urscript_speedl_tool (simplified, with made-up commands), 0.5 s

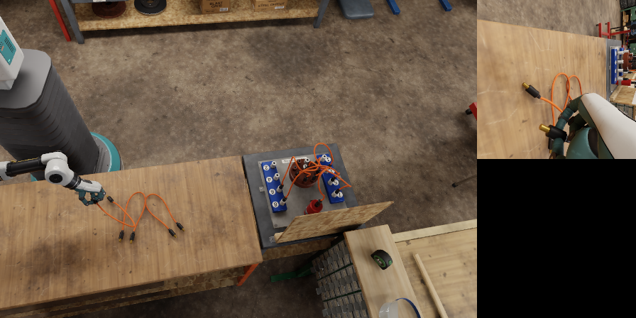R -450 1431 487, 11 79 -60, 80 29 52, 1, tips 15 37 105, 19 61 108, 7 45 62, -10 43 56, -22 42 51. Base. Camera 2387, 9 89 45, 100 -10 0

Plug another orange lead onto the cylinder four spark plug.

speedl(in_tool([-0.065, -0.047, -0.043, 0.31, -0.49, 0.35]), a=5)
rq_move(255)
set_thumb([0.000, 0.000, 0.000])
set_index([0.000, 0.000, 0.000])
set_middle([0.000, 0.000, 0.000])
set_ring([0.000, 0.000, 0.000])
set_little([0.000, 0.000, 0.000])
set_base([0.000, 0.000, 0.000])
